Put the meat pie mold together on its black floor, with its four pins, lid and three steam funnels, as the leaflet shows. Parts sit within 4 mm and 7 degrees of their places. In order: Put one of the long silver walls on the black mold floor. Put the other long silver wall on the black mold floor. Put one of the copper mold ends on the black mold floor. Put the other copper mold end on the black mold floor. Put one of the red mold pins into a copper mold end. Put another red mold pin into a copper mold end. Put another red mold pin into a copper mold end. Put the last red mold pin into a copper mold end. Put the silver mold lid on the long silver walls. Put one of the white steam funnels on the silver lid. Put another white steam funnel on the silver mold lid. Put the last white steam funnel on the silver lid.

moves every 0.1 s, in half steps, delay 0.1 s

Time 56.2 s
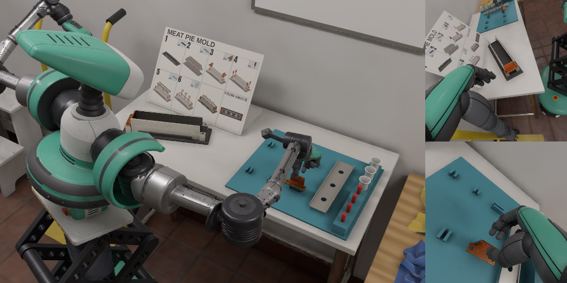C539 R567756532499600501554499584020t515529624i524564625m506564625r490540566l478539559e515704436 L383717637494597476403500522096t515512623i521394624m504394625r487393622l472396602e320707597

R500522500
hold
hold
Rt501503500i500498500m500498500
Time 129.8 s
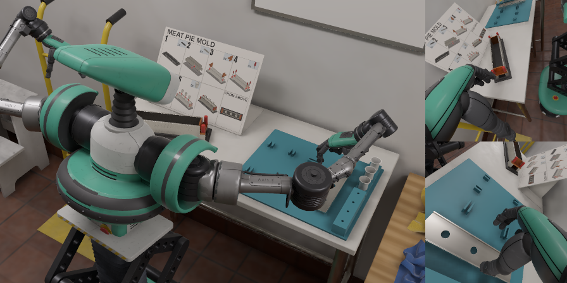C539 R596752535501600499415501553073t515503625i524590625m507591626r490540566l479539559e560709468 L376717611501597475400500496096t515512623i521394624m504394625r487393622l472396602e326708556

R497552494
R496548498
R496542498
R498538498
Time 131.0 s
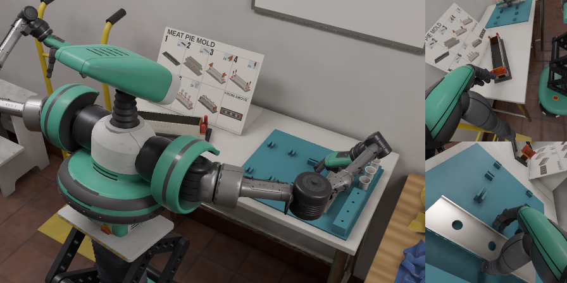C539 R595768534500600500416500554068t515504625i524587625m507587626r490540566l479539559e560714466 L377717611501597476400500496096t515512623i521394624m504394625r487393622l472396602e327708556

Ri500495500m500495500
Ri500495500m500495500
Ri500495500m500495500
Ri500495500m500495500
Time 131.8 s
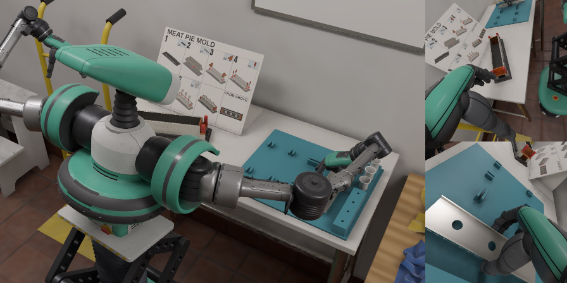C539 R595768534500600500416500554058t515503625i524576625m507575626r490540566l479539559e560714466 L377717611501597476400500496096t515512623i521394624m504394625r487393622l472396602e327708556

Rt500504500i500499500m500498499
Rt500511500i500498499m500496498r500500498l500500498
Rt500516500i499495499m500494498r500500497l501500497
Ri499494499
R498498500t501516500i499492499m499491498r500500497l501501497
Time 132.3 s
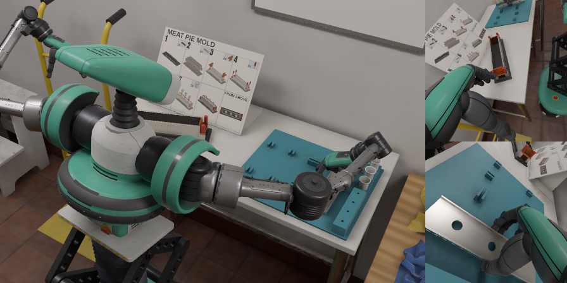C539 R595768534500600500416500554054t515505624i524574625m507573625r490540564l479539558e560714466 L377717611501597476400500496096t515512623i521394624m504394625r487393622l472396602e327708556

R498492500r500500497
R500482500l500500498
R498464500r500500497l500500498
R494448503500502500500
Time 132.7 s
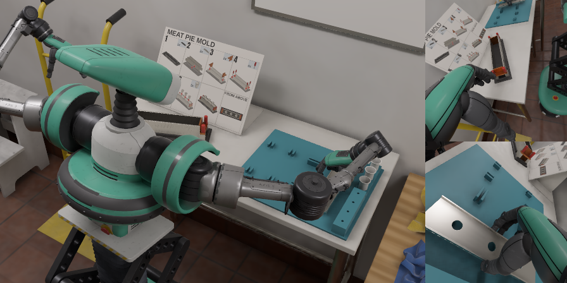C539 R595767534500600500416500554053t515505625i523573625m506573625r491540561l479540555e560714466 L377717611501597475400500496096t515512623i521394624m504394625r487393622l472396602e327708556

R485434507500504500500r500500497l500501498
R473428512498506500500e499474484
R458438522498510500500
R445454531500514500500r499501499l500501499
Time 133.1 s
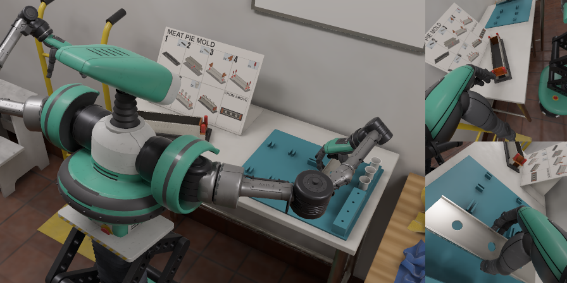C539 R592754535500600499417501556053t515505625i523573625m506573625r491540558l479541552e560710463 L377717611501597475400500496096t515512623i521394624m504394625r487393622l472396602e327708556

R429472538500518500500
R417484543500522500500
R408494548500522500500r500501499
R404498551502524500500
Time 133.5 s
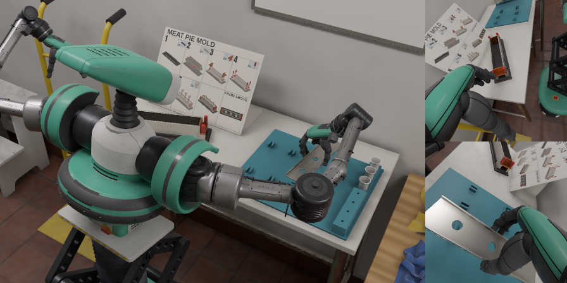C539 R577747543500600499426501567053t515505625i523573625m506573625r490541557l478542552e559709458 L377717611501597475400500496096t515512623i521394624m504394625r487393622l472396602e327708556

R404498553502524500500
R404498553500524500500t500516500r500502499e500494502
R404500553500524500500
R404500553502524500500
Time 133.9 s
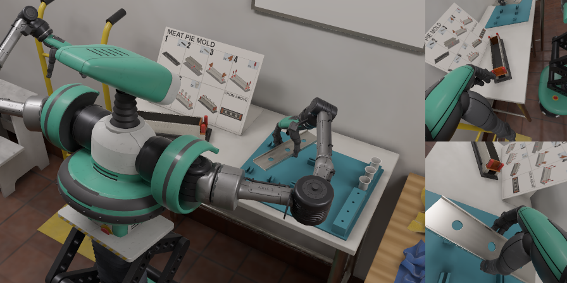C539 R556747555501600499439502579053t515505625i523573625m506573625r490542556l478542551e559708457 L377717611501597475400500496096t515512623i521394624m504394625r487393622l472396602e326707556

R402500553502524500500
R404498553502524500500
R404498553500524500500e507494554
R404500553500524500500e506490564
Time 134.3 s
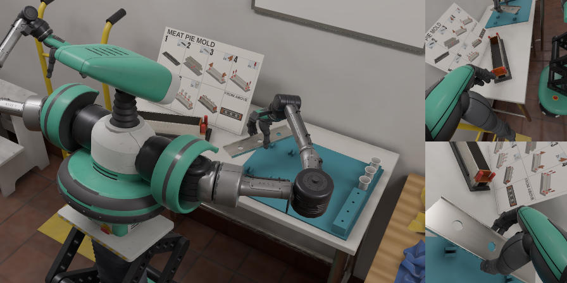C539 R535747566501600499454501589053t515505625i523573625m506573625r490543556l478542551e560709464 L377717611501597475400500496096t515512623i521394624m504394625r487393622l472396602e326707556

R404498553502524500500
R402498551502524500500
R402498551502524500500
R404498553502524500500
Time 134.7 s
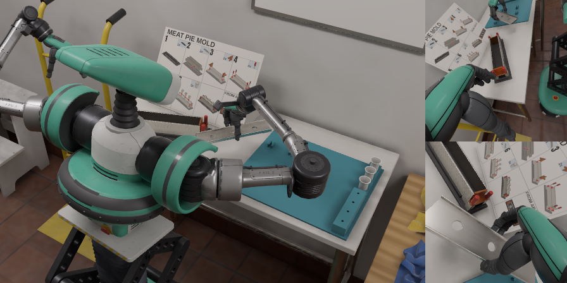C539 R514748577500600499470501595053t515505625i523573625m506573625r490543556l478542551e560707480 L377717611501597476400500496096t515512623i521394624m504394625r487393622l472396602e327708556

R404498553500524500500e473486603
R402498551500526500500t499516499m500493498e461484608
R402496551502526500500e451486607
R402498551502524500500e441490604
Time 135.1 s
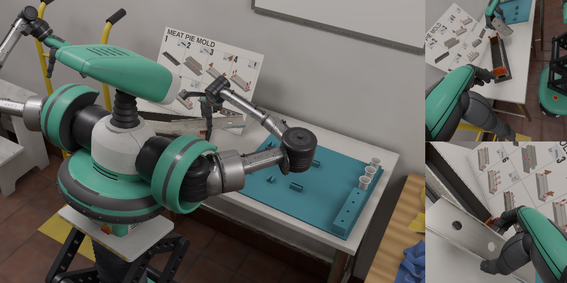C539 R493748589500600499488501599053t515505625i523573625m506573625r490543556l478542551e555705502 L377717611501597476400500496096t515512623i521394624m504394625r487393622l472396602e327708556

R404498551502524500500e429488601
R404498551500524500500e418490596
R406498548500522500500e413492586
R414500544502520500500e416492570
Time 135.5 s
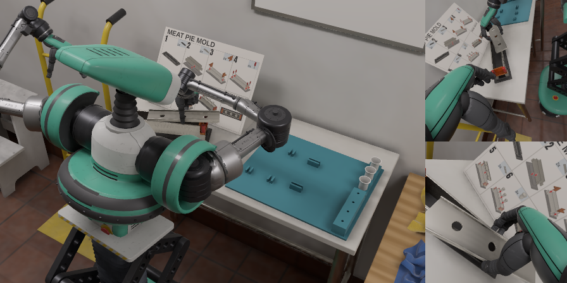C539 R475748598500600499503501600053t514505624i523573625m506573626r490543556l478542551e540703524 L377717611501597476400500496096t515512623i521394624m504394625r487393622l472396602e327708556

R441508531502514500500
R469514517502508500500
R490512505t502516500m500492498
hold
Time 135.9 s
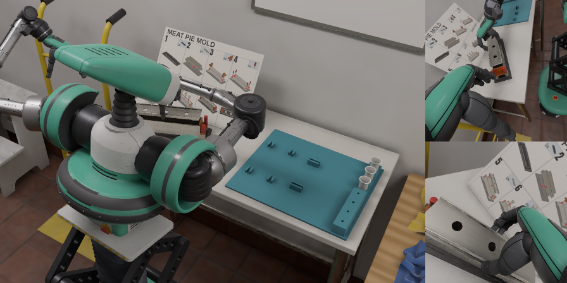C539 R459749607500600499516501599053t514505624i523573625m506573626r490543556l478542551e526702535 L377717611501597475400500496096t515512623i521394624m504394625r487393622l472396602e326707556

R502498498500500500500
hold
hold
R502500500
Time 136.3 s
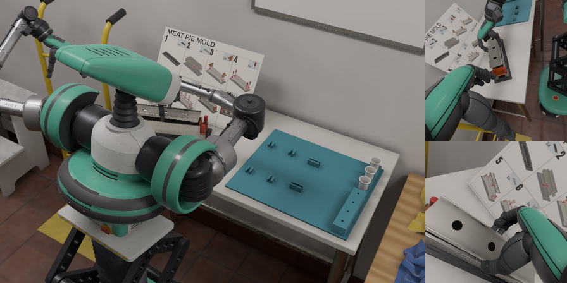C539 R458750607500600499517501599053t515505625i523573625m506573626r490543556l478542551e526703535 L377717611501597475400500496096t515512623i521394624m504394625r487393622l472396602e326707556

R504504498
R506504497498498500500
R506504497
R504506500
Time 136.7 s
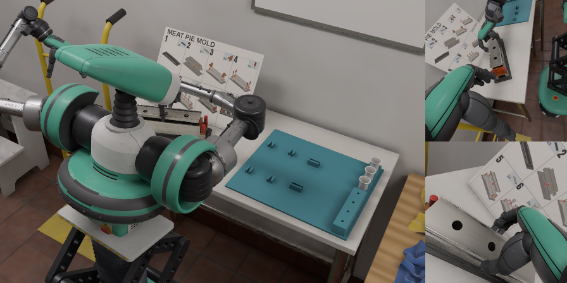C539 R459751607500600499516501599053t515505625i523573625m506573626r490543556l478542551e526703535 L377717611501597475400500496096t515512623i521394624m504394625r487393622l472396602e326707556

R500508500
R500508500
R500508498
R500508498
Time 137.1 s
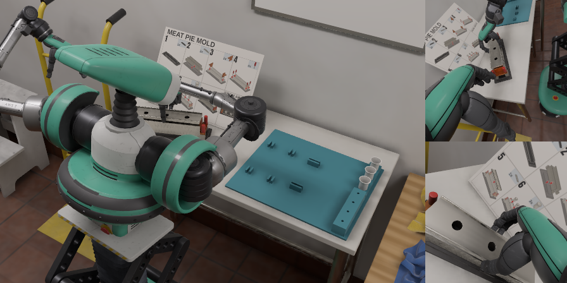C539 R459753607500600498516502599053t515505625i523573625m506573626r490543556l478542551e527704535 L377717611501597475400500496096t515512623i521394624m504394625r487393622l472396602e326707556

R500508500
hold
hold
hold
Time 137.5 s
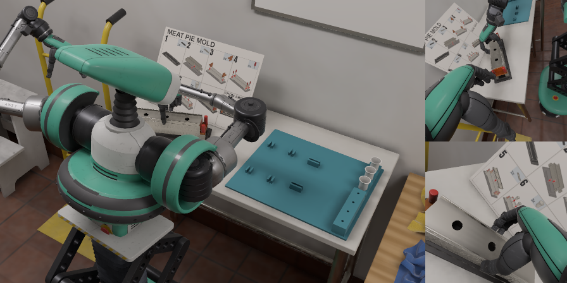C539 R459755607500600499516501599053t515505625i523573625m506573626r490543556l478542551e527705535 L377717611501597476400500496096t515512623i521394624m504394625r487393622l472396602e326707556

R500502498t500508500i500496499m500496499
Rt500499500i500499500m500499500
Ri500501500m500501500
Rt500499500i500502500m500502500
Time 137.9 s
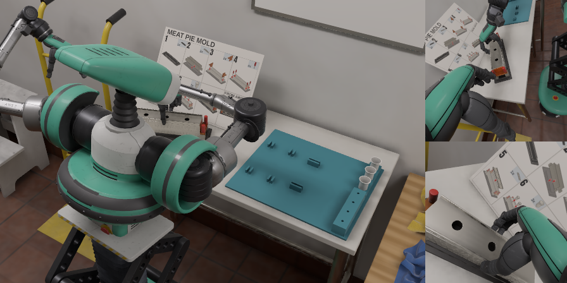C539 R459755607500600499516501599056t515503624i524574625m507574626r490543556l478542551e527705535 L377717611501597475400500496096t515512623i521394624m504394625r487393622l472396602e326707556

R500500500t500498500i500503500m500502500
Rt500497500i500503500m500503500
Rt500495500i500509500m500509500r500498504l500499501
Rt500498500i500511500m500512500r500499503l501497503
Rt500501500r500498507l500498505
Rt500504500l500499503
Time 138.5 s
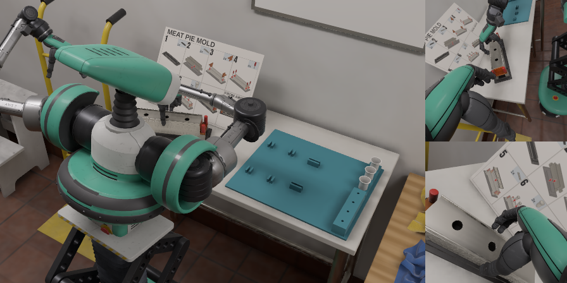C539 R459755607500600498516501599070t515498624i524583626m507583626r490542559l478540553e527705535 L377717611501597475400500496096t515512623i521394624m504394625r487393622l472396602e326707556

Rt500505500r500500504l500500502
Rt500505500r500500502l501500502
Rt500504500r500500502
Rt500504500
R502488498r500500502l500500502
